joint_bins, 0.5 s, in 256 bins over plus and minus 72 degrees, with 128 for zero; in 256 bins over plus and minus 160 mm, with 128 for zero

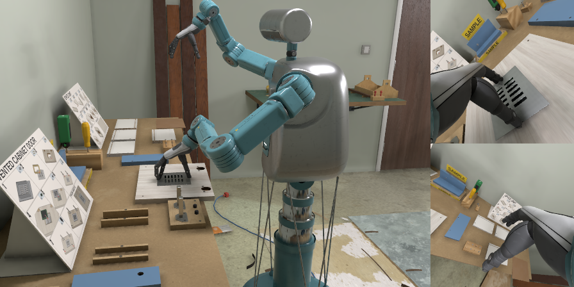R joints 108 42 -51 97 73 -112 45, 500 -243 449, 0 0 -100, 100 0 0, 96, tips 15 -12 123, 21 106 124, 4 106 125. L joints 57 32 -74 112 19 -92 83, 484 128 34, 2 1 -100, -97 -22 -2, 96, tips 14 12 123, 21 -99 126, 3 -103 124. Torso joints 321. Base. Camera 189 1550 602, 9 -95 -29, -100 -10 1

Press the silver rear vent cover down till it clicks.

128 128 128 128 128 128 128 255 128 128 128 128 128 128 128 128 128 130 128 130 131 130 124 127 255 128 127 129 129 126 127 128 128 129 128 128 128 128
